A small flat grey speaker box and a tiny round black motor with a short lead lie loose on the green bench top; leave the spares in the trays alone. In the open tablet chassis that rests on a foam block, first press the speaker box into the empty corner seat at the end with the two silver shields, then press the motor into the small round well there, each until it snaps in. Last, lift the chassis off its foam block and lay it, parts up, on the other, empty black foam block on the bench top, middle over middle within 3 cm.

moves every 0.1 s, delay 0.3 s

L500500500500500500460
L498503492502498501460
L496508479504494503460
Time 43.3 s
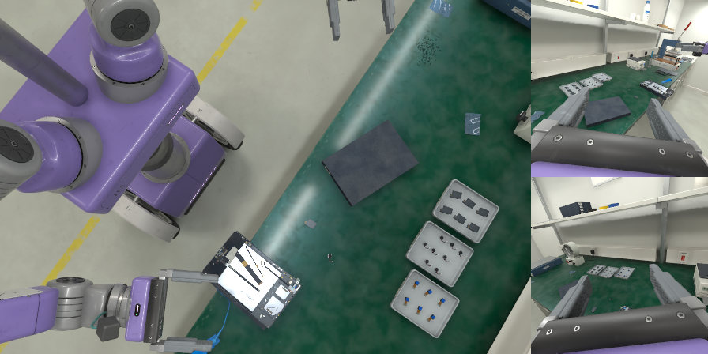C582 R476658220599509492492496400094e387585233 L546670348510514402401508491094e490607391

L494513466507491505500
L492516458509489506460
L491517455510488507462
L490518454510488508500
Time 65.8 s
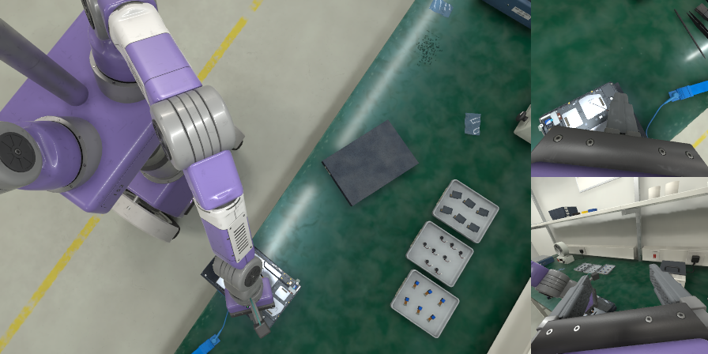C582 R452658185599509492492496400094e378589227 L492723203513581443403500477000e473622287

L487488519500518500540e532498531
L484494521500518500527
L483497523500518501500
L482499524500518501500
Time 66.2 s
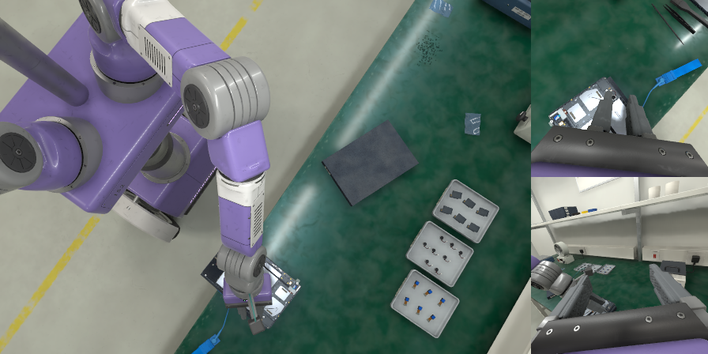C582 R452658185599509492492496400094e378589227 L488716208502582443400500496032e483619297

L484500524500517501500
L483500523500517500500
L482500523500518500500
L483501523500518501500
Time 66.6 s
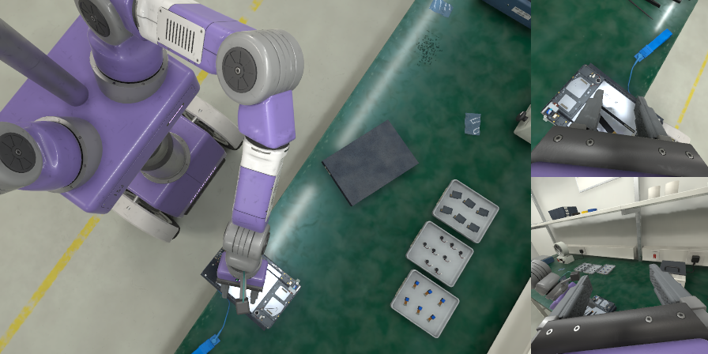C582 R452658185599509492492496400094e378589227 L481714218487582444403500523052e495621309

L484503524501518501500
L485507522500517500500
L486512518500515500500
L491514511500509500500
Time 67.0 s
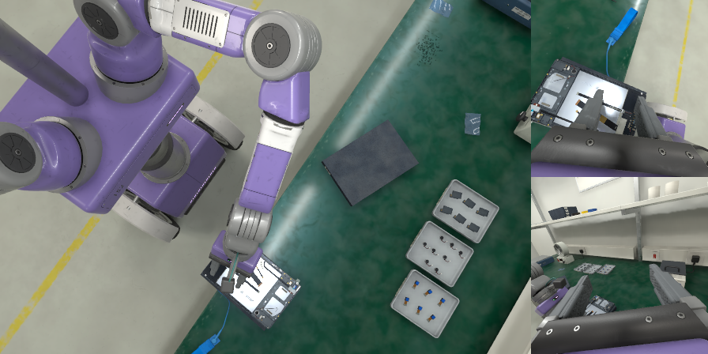C582 R452658185599509492492496400094e378589227 L474714229473582450412500548052e504628320

L497514505
L500509501
L500503500
hold
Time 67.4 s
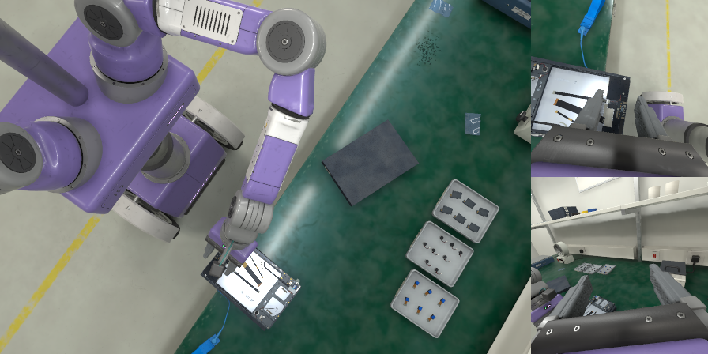C582 R452658185599509492492496400094e378589227 L469719235465582455422501563052e508635325

hold
L500503499500501500497
L501506499500500500497
L501506500
L500505500
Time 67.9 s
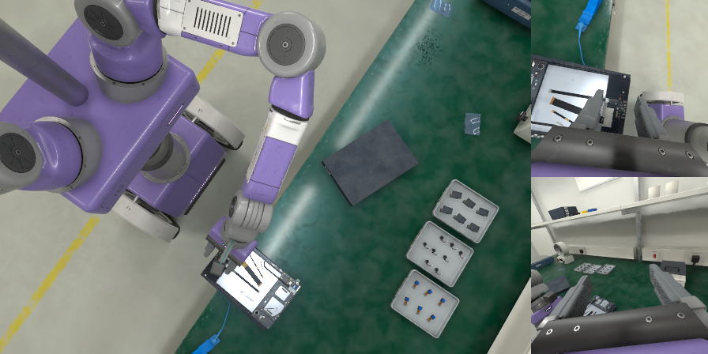C582 R452658185599509492492496400094e378589227 L469721235464582455422501563052e508636325

hold
L500502500
L500501500500500500460
L500501500500500500460
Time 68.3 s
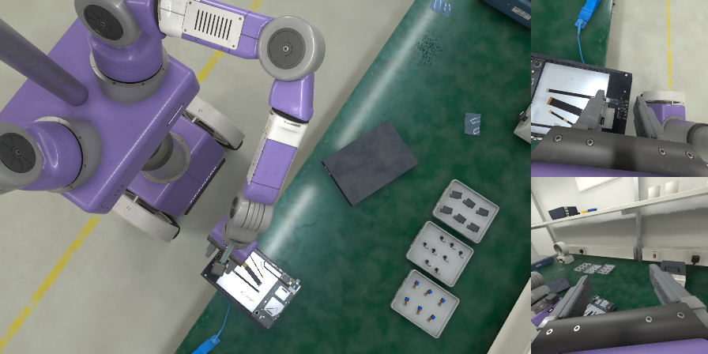C582 R452658185599509492492496400094e378589227 L469723235464582455422500562049e508638324

L500500500500500500465
hold
hold
hold
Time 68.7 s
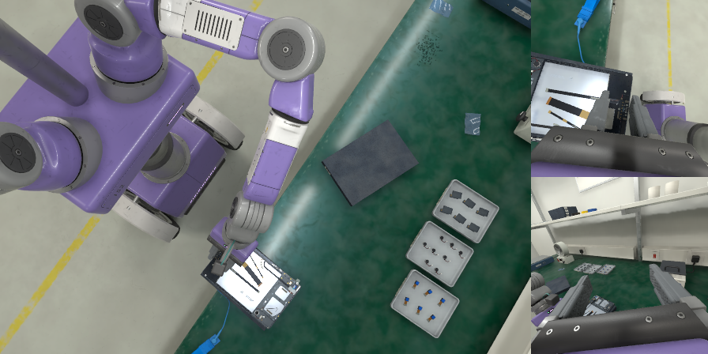C582 R452658185599509492492496400094e378589227 L469724235465582455422501562034e508638324

L500493500
L502486501
L508481505500500500500
L515479510500498500500
L524485514500491500500
L531493518500485500500
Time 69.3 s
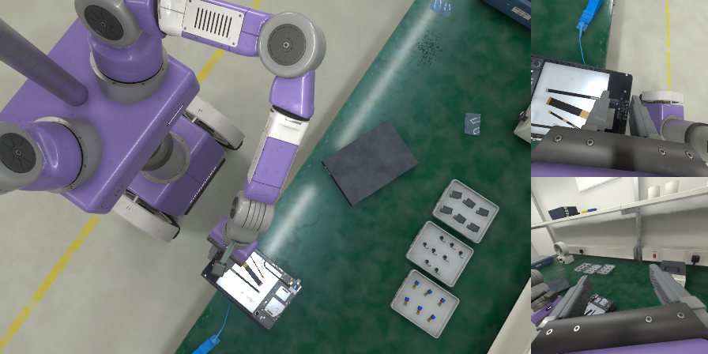C582 R452658185599509492492496400094e378589227 L470720236464582455422500562034e508637325

L533498520499483500500
L534499520499482499500
L534499520500482499500
L534499520500482499500e491473508
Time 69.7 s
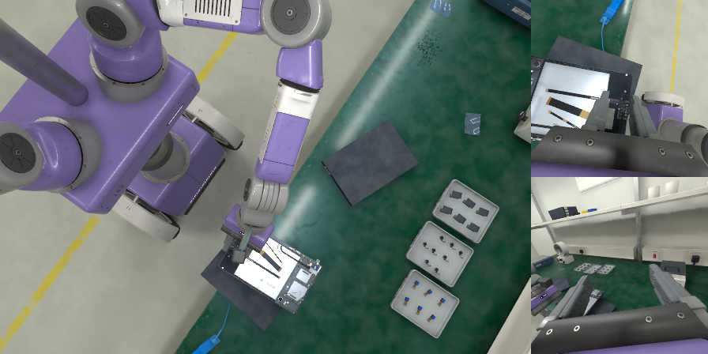C582 R452658185599509492492496400094e378589227 L481715242471582450413499549034e509631334

L535500521500482499500e489472505
L534499521500482500500e487472499
L535499520500482500500
L535499520500482499500
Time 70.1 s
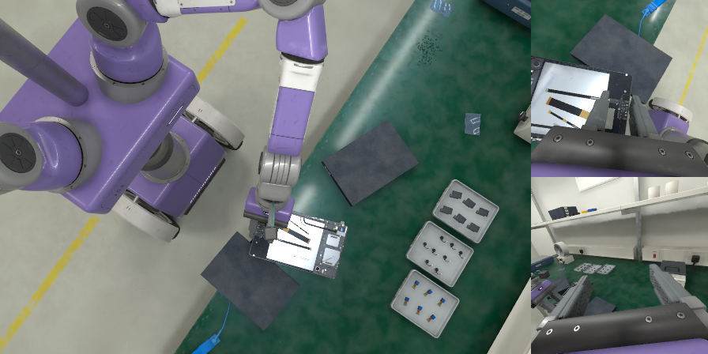C582 R452658185599509492492496400094e378589227 L496715251486582444403500524034e507620341

L535499521500482499500
L535498521500482499500
L536499522500482499500
L536499522500481499500
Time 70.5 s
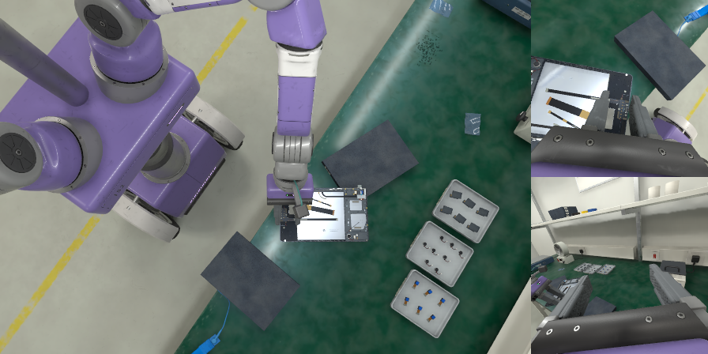C582 R452658185599509492492496400094e378589227 L511715260502582443400499496034e502609339

L535499521500481499500
L534499521501482499500
L534500522501484499500
L533502522500487499500
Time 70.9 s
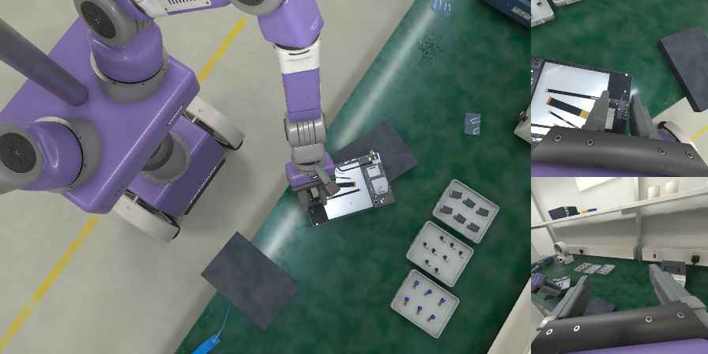C582 R452658185599509492492496400094e378589227 L526715269518582445405499468034e497603335

L528506519500492499500
L522511515
L513513508
L505512503
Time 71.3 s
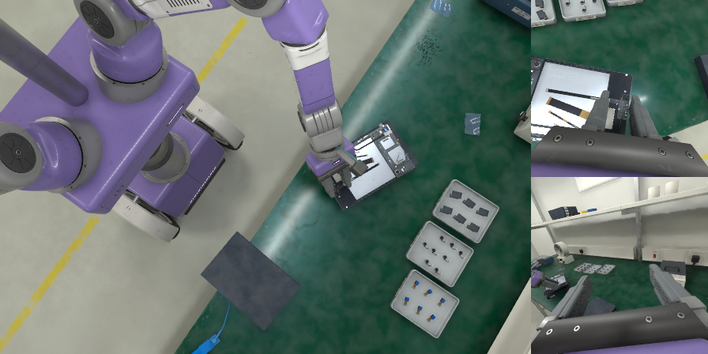C582 R452658185599509492492496400094e378589227 L541715278530582451414500448034e496602334

L500507500
hold
L500500501501500500500
hold
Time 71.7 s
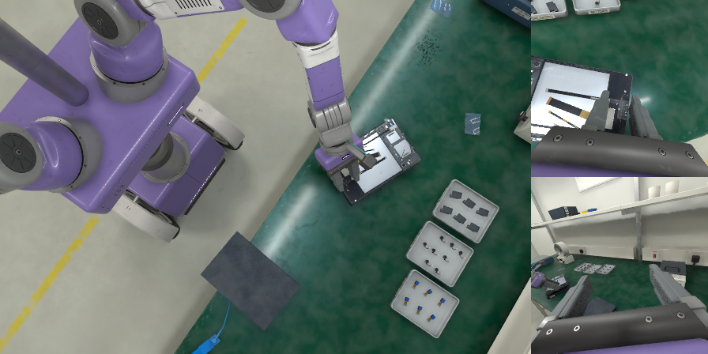C582 R452658185599509492492496400094e378589227 L546721281530582451415500447034e500608337

hold
L501502500
L501505500
L500506500
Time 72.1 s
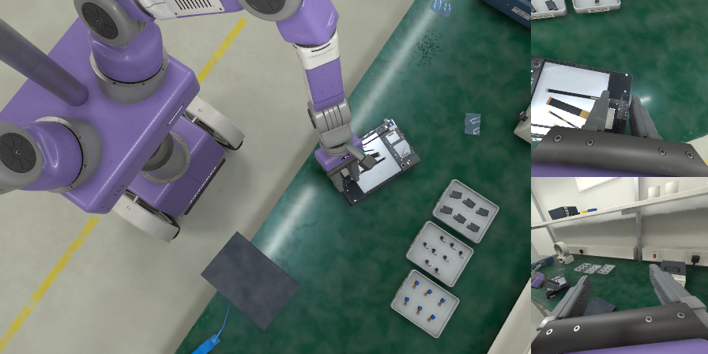C582 R452658185599509492492496400094e378589227 L546721281530582451415500447034e500608336

L500504500
hold
L501501500500500500516
hold
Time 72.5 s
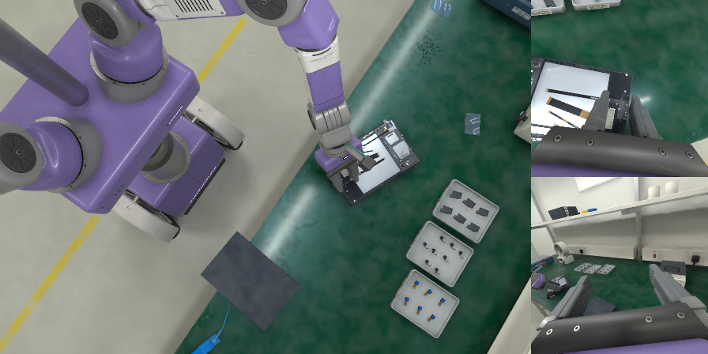C582 R452658185599509492492496400094e378589227 L546723281530582451415500447034e501609335

hold
hold
hold
hold
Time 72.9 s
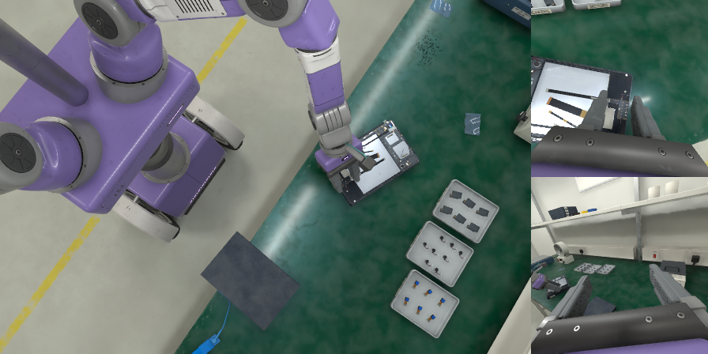C582 R452658185599509492492496400094e378589227 L546723281530582451415500447047e501610335

L499492500
L499482501
L499473503
L498468507
L495465515
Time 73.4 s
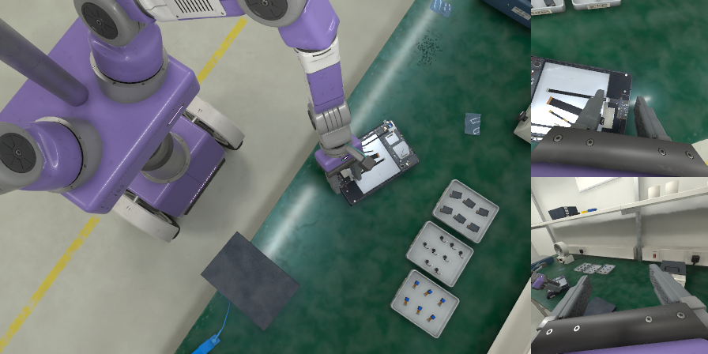C582 R452658185599509492492496400094e378589227 L546722281530582451415500447050e501609336

L491465524
L490470528
L490477528
L491483524
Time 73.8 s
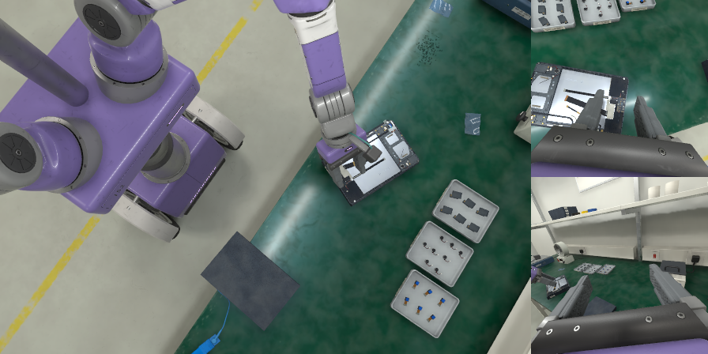C582 R452658185599509492492496400094e378589227 L545709285530582451415500447050e497600347

L493488518
L496494509
L499498502
hold
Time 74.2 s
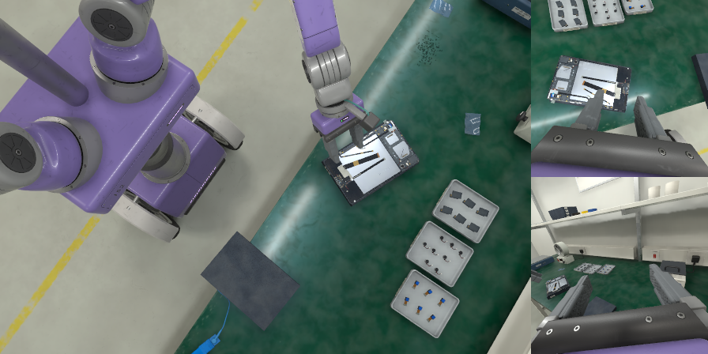C582 R452658185599509492492496400094e378589227 L541698296531582452415500447050e491595365

hold
L500501500
hold
L500500500
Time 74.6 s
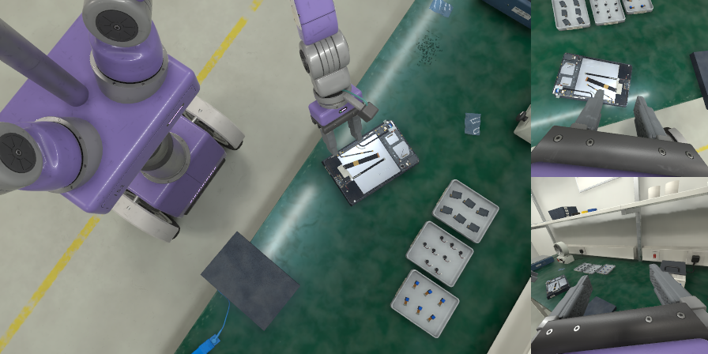C582 R452658185599509492492496400094e378589227 L540696299530582451415500447050e490594369

hold
hold
hold
hold
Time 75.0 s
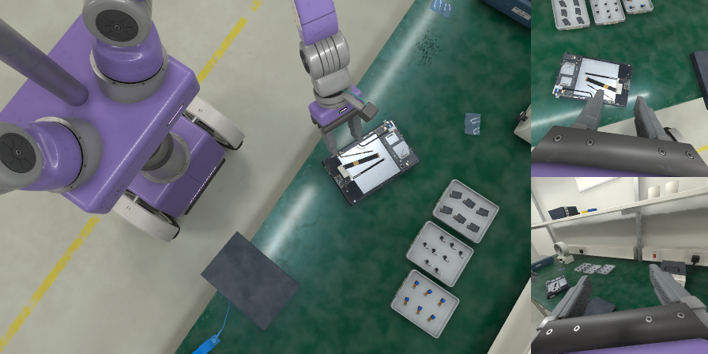C582 R452658185599509492492496400094e378589227 L540696299530582451415500447050e490595369

hold
hold
hold
hold
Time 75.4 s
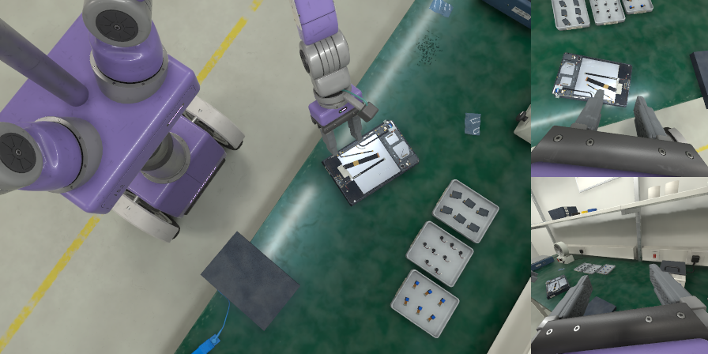C582 R452658185599509492492496400094e378589227 L540696299530582451415500447050e490595369

hold
hold
hold
hold
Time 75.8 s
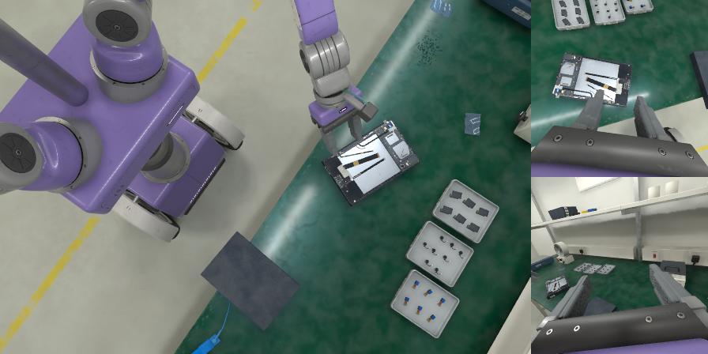C582 R452658185599509492492496400094e378589227 L540696299530582451415500447050e490595369

done
